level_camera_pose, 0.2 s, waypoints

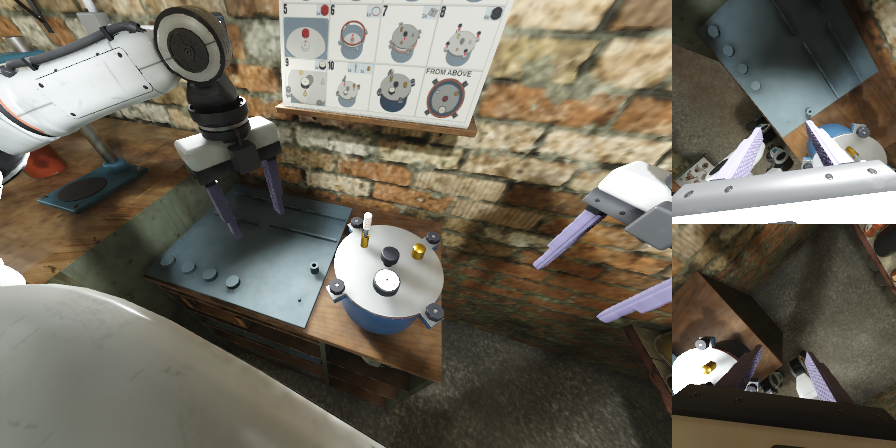R 352 299 164, 0 100 0, 40 0 -92, 80. L -148 299 304, 0 100 0, 72 0 69, 80. Base. Head 25 46. Camera 567, 0 72 69, 100 0 0
R588575291500600500540500408080 L463575326500600500572500569080 B500500500 E500500

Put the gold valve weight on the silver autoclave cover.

done
